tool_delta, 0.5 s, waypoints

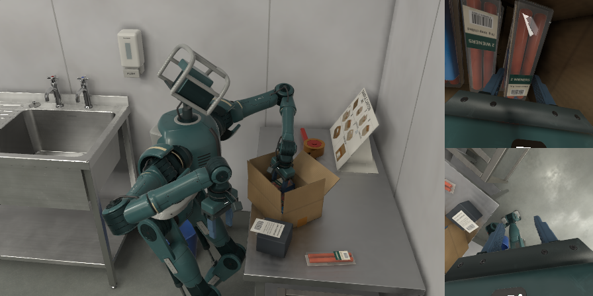R -22 871 982, 1 100 -1, -67 0 -74, 62. L 222 1099 1517, -11 98 18, -49 -21 85, 59. Base. Camera 1174, -1 52 86, 100 2 0

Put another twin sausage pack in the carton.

R500499500 L496481466505500501519 B500500500
